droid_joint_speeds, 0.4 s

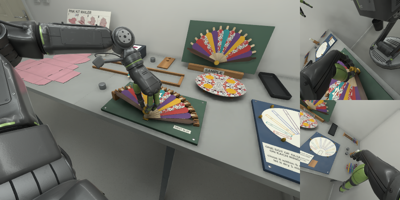R joints 143 63 -97 85 97 -98 22, 440 -385 1163, 0 0 -100, 100 0 0, 96, tips 15 -12 123, 21 106 124, 4 106 125, -13 107 122, -28 104 102. L joints -28 118 30 108 149 -69 -75, 365 261 933, 0 0 -100, 10 100 0, 12, tips 15 -33 125, 24 -59 126, 6 -60 125, -10 -40 61, -21 -40 55. Torso joints 273. Base. Head 35 40. Camera 90 49 1252, 63 44 -64, 58 -82 0

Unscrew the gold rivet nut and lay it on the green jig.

[0.00, 0.00, 0.00, 0.00, 0.00, 0.00, 0.00, 0.00, 0.000, 0.000, 0.000, 0.000, 0.000, 0.000, 0.000, 0.000, 0.000, 0.000, 0.000, 0.000, 0.000, 0.000, 0.000, 0.57, -0.19, -0.43, 0.37, -0.41, 0.53, 1.09, 1.00, 0.000, 0.000, 0.000, 0.000, 0.000, 0.000, 0.000, 0.000, 0.000, 0.000, -0.002, -0.006, -0.001, -0.003, -0.006, 0.000, 0.000, 0.000, 0.000, 0.00, 0.00]
